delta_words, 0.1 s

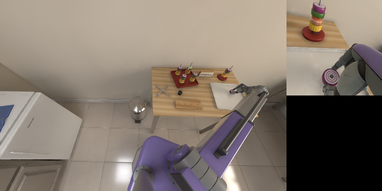R 801 769 515, -21 96 18, 65 0 76, 16, tips 15 20 122, 15 69 123, 6 33 76, -8 29 69, -17 31 61. Base. Camera 811, 0 85 52, 100 0 0

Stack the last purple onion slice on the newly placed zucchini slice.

R left 28 up 32 away 19 tipaway 0 close 15t500508499i500493499m500500500r500500499l500500500 B500500500
